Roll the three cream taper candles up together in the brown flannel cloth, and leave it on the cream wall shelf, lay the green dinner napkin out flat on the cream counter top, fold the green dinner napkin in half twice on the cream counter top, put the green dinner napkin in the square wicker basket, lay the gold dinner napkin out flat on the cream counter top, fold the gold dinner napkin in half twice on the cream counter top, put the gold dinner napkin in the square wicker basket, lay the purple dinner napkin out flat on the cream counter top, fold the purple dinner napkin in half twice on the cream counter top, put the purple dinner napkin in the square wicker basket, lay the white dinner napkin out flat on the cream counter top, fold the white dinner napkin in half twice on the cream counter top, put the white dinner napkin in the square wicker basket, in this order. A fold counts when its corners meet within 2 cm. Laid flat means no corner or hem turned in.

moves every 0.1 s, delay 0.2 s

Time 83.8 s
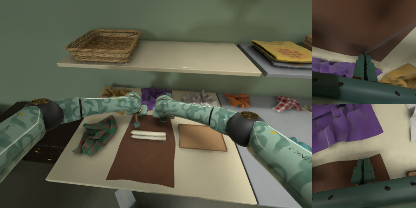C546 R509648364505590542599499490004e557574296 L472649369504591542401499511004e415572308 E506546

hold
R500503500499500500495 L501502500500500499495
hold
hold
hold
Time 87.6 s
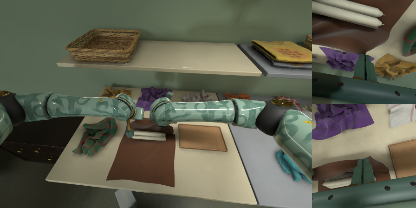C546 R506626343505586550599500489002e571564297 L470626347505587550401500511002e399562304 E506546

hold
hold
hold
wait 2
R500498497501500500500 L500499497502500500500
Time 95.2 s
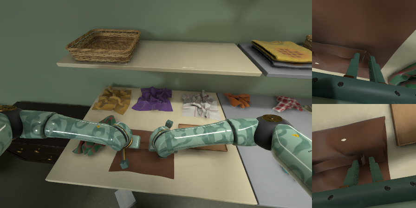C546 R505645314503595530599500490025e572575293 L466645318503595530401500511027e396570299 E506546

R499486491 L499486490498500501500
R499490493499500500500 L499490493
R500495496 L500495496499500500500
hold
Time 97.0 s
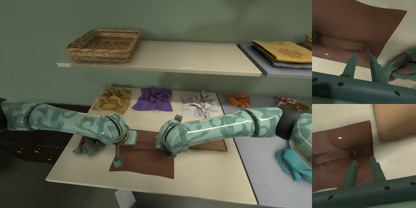C546 R512631310503596528599500489030e580565294 L465631315503596527401500511031e393562300 E506546

R510496501499494499500 L501496502499506501500
R510497501499491499504 L502496502499509501508
R509497501498488499500 L503497502499512502500
R509497501498487498504 L504497503498513502504
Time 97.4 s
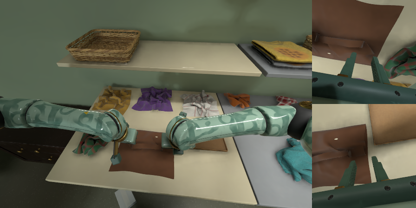C546 R516629310502596527600499497041e585563293 L465629315504596526402499518041e392560301 E506546

R510498502498486498500 L505497503498514502500
R510498502498485498505 L505497503498515503505
R510497502498484498500 L505497503498516503500
R510497502497484498504 L506497504498516503504
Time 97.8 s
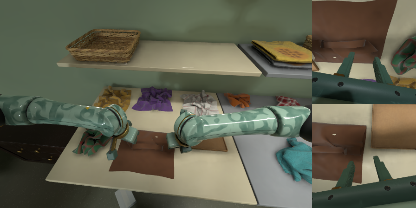C546 R521628311499597524598497517050e591562291 L467628317506597523407497537050e393559301 E506546

R510498502497483498500 L506497504498517502500
R510498503497482498505 L506498504498518502505
R510498503497482497500 L507498504498518503500
R510498503497482497504 L507497504498518503504
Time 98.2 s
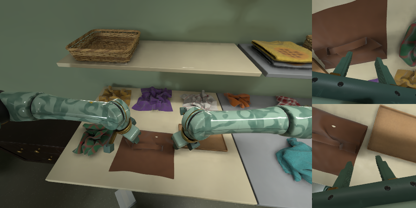C546 R525627312496598519591495542059e596561288 L469627319507598518420495560059e395558303 E506546

R510498502497481498500 L507497504498519503500
R510498502497481498505 L506498504498519503505
R509498503498481497500 L506499503498519503500
R508498503498481497504 L506498503498518503504
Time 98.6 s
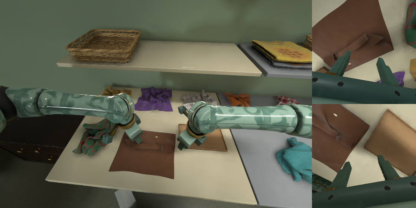C546 R529626313495599513575495566068e599559286 L472626320507599512440494580068e398557305 E506546

R508498502497482498500 L506498504498518503500
R508499502497483498504 L507498503498518503504
R508499502497483498500 L506498503498517503500
R507499501498484498505 L505499503498516502505
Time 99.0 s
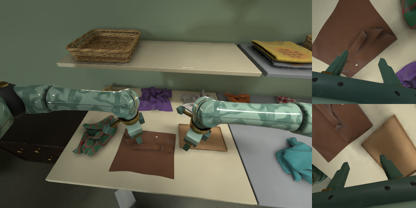C546 R533625314496600508554496584076e602558285 L475625322505600507465495594076e401557307 E506546

R506499501498485498500 L504499503498515502500
R505499501498485498504 L504499502498515503504
R504499501498486498500 L503499501498513502500
R503499501498488498505 L502499501499512502505
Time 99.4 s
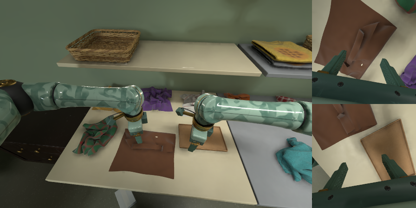C546 R536625315497600504532497595085e602558284 L477625323503600503489497599085e405557308 E506546

R502499501498489498500 L501499501499511502500
R502499500499490498500 L501499500499510502500
R501499500500494499500
L500500500500502500500
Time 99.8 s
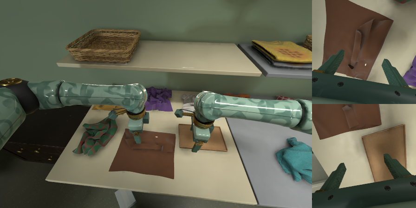C546 R537625315499600500514500599090e602558285 L478625324500600500507500600090e408556310 E506546

L500500500
R500500499
hold
hold
L502501501
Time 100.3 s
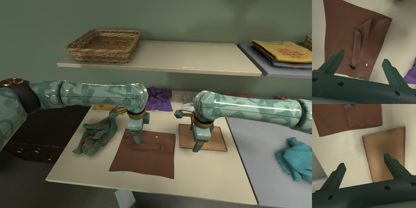C546 R537625315500600500511500599090e601558285 L478625324500600500511500599090e409556310 E506546

L504504502500500500497
L507508504
L509510506
L510512507
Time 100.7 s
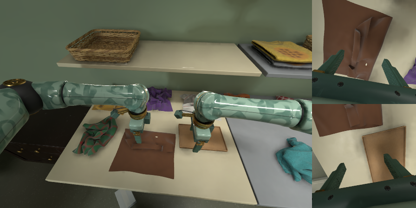C546 R537625315500600500511500599090e602558285 L479626325500600500511500599087e410557310 E506546

L511514508
L511516508
L510516507500500500497
L507515505
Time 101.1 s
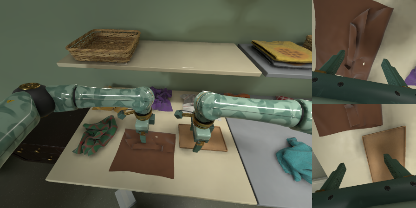C546 R537625315500600500511500599090e602558285 L484632328500600500511500599087e415561311 E506546

L505514503
L503514501501500499500
L501513500
L499514499
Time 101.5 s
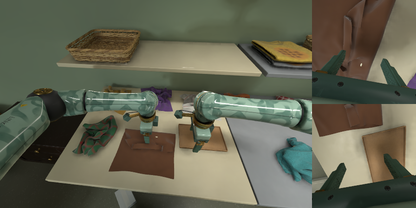C546 R537625315500600500511500599090e602558285 L487639330499600499511501599084e420565311 E506546

L500515500
L500514500
L500512499
L500509499
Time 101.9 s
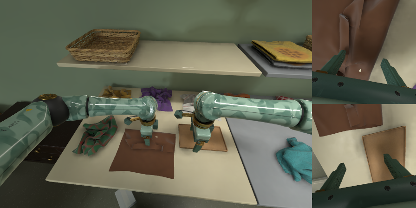C546 R537625315500600500511500599090e602558285 L487645330500600500511500599084e421569310 E506546

L500506499
hold
hold
hold
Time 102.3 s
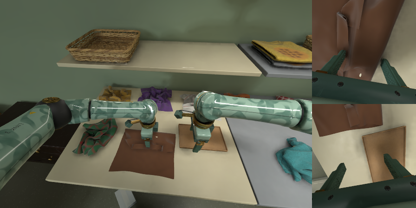C546 R537625315500600500511500599090e602558285 L487649330500600500511500599084e421572309 E506546

L500500500500500500494
hold
L500499499
hold
L499500499500500500494
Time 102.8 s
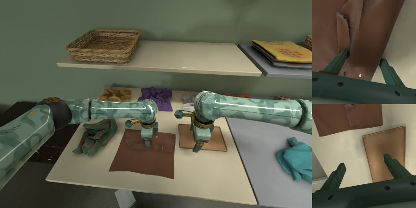C546 R537625315500600500511500599090e602558285 L487649330500600500511500599078e422572309 E506546

L499500498
L500500497500500500494
L500499496
L500499495500500500494
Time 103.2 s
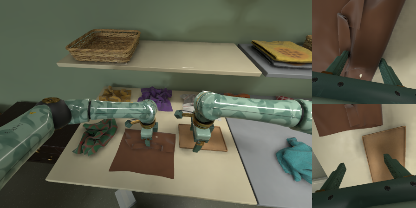C546 R537625315500600500511500599090e602558285 L486649330500600500511500599072e421572309 E506546

L499500495
L499500496500500500494
L500500496
L500500496
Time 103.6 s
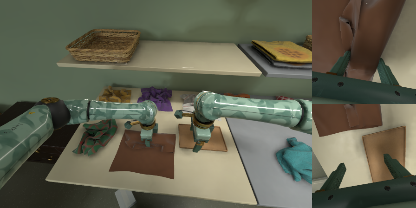C546 R537625315500600500511500599090e602558285 L486649328500600500511500599062e421572309 E506546

L500500496
L499500497500500500494
hold
L500500499
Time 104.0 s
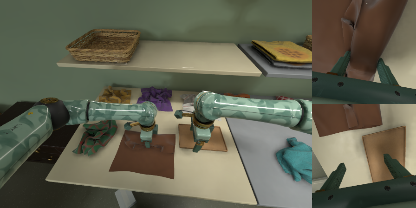C546 R537625315500600500511500599090e602558285 L486649327500600500511500599061e420572308 E506546

hold
L500500499
L500500498
hold
hold
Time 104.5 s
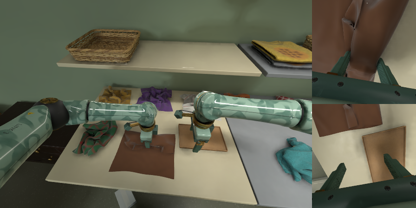C546 R537625315500600500511500599090e601558285 L486649326500600500511500599060e420572308 E506546

hold
hold
hold
hold
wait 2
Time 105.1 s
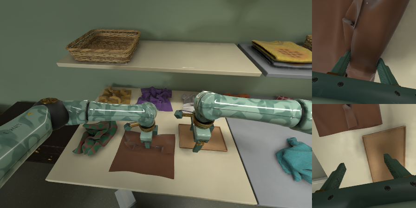C546 R537625315500600500511500599090e602558285 L486649326500600500511500599060e420572308 E506546

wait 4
L500499500500500500490
hold
L500500500500500500515
hold
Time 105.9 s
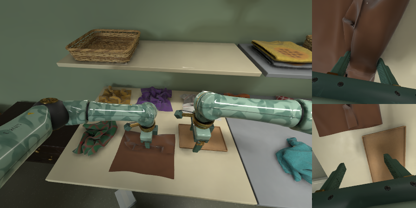C546 R537625315500600500511500599090e602558285 L486649326500600500511500599059e420572308 E506546

hold
hold
L500497499
L500495499
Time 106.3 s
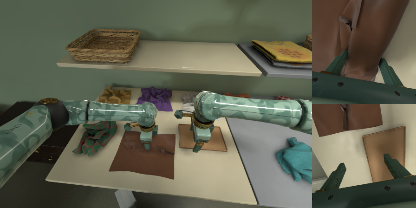C546 R537625315500600500511500599090e602558285 L486649326500600500511500599074e420572308 E506546

R499500501500500500491 L499491500
R496501502 L499486500
R491503503500500500483 L499483500
R486505506 L498483500
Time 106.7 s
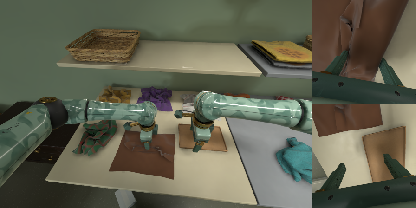C546 R537625315500600500511500599090e601558285 L486647326500600500511500599074e419571309 E506546

R481507508500500500474 L498485501
R478508511 L498489501
R475509512500500500491 L497492502500500500489
R472510513 L495497503
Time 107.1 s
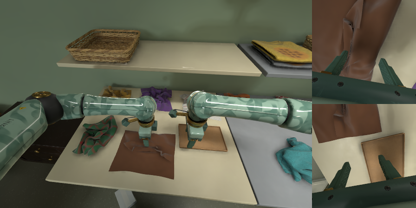C546 R532627318500600500511500599064e596559288 L486640326500600500511500599074e418567310 E506546

R470511514500500500491 L491500505500500500489
R470511514 L487501508
R471510513501500501492 L484500511500500500489
R473510512 L482501512
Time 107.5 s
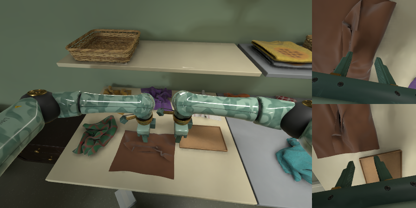C546 R520632324500600499511501599046e583563294 L483638328500600500511500599053e416566310 E506546

R476509511501500500491 L483501511500500500489
R479508510 L484501511
R483506508501500500491 L486500510501500501489
R489504506 L490500507
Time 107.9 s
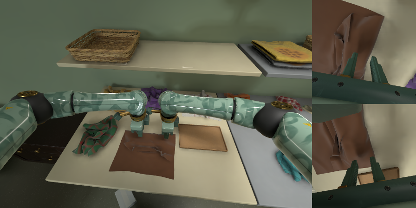C546 R509637330500600499511501599029e570566297 L476639333500600500511500599031e411565308 E506546

R494502503 L494500503500500500500
L498500501
hold
hold
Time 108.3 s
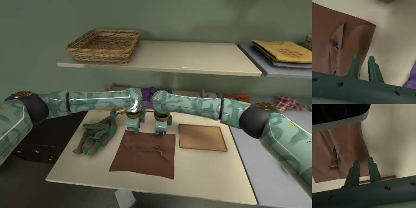C546 R503639333500600500511500599020e564568297 L472639336500600500511500599020e408565307 E506546

R500502499 L500502499
R499505499 L500506499
R499508499 L500509499
R500510499 L500510499
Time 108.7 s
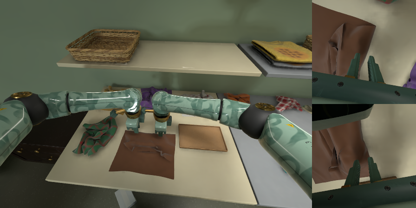C546 R503640333500600500511500599020e564568297 L471640336500600500511500599020e408565307 E506546

R500510499 L500510498
R500507499 L500507498
R500503499 L500503499
hold
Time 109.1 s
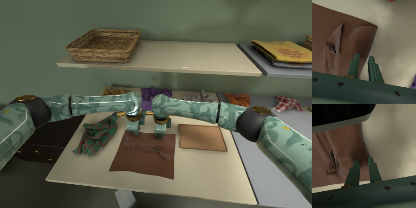C546 R503644333500600500511500599020e563571296 L471644336500600500511500599020e409568307 E506546

hold
hold
R500499499 L500500499
R500499497 L500500498
R500500495 L499500495
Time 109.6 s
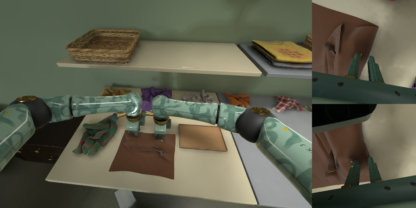C546 R503644332500600500511500599020e562571296 L471645336500600500511500599020e409568307 E506546

R500500494 L499499493
R499499492 L499499492
R499500491 L499500491
R499500490 L499500490
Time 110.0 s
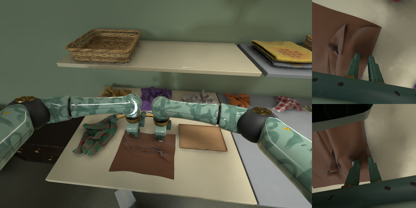C546 R503644330500600500511500599020e563571296 L471645334500600500511500599020e408569306 E506546

R499500489 L499500489
R500500488 L499500488
R500500488 L499500488
R499500488 L499500489
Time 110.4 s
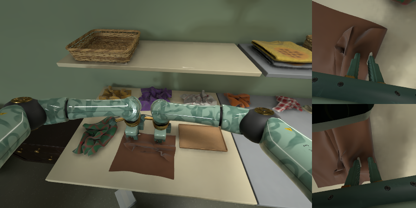C546 R502644326500600500511500599020e565571296 L471645329500600500511500599020e407569306 E506546

R499500489 L499500489
R499500490 L499500489
R499500490 L499500490
R500500491 L499500492
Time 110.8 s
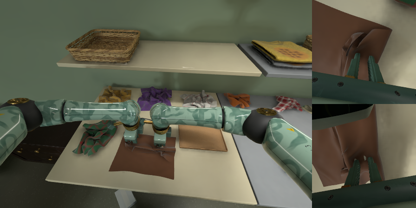C546 R502644321500600500511500599020e567571296 L470645325500600500511500599020e405569305 E506546

R500500493 L500499493e499497501
R500500495 L500499495
R500500496 L500499497
hold
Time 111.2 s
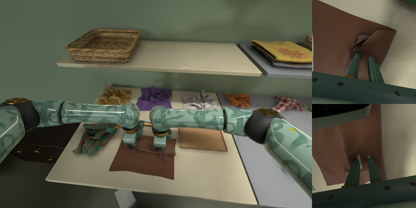C546 R502644318500600500511500599020e567571295 L470645321500600500511500599020e404568304 E506546

hold
hold
hold
hold
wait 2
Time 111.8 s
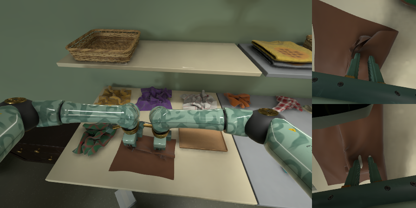C546 R502644318500600500511500599020e568571295 L470645321500600500511500599020e403568304 E506546

L500501499
L500502499
L500502499
L500502498
R500500499 L500502497
R499501497 L499502496
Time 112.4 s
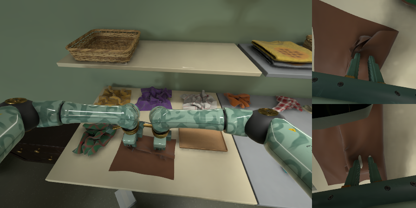C546 R502644318500600500511500599020e568571296 L470645321500600500511500599020e403568304 E506546

R499501495 L499502494
R499500493 L499502492
R500500492 L499502490
R500501491 L499502488
